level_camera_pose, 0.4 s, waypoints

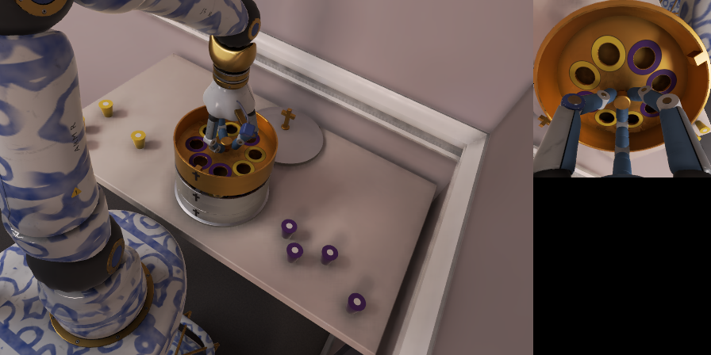R -7 517 511, 1 100 1, -99 1 14, 18, tips 0 -17 146, 15 8 146, -14 8 145. Base. Camera 664, 11 77 63, 99 -14 0
R498629378501600501401501514018t500500500i500500500m500500500 B500500500

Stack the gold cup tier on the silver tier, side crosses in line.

R498632378501600501401501514003t500520488i475484482m524486483
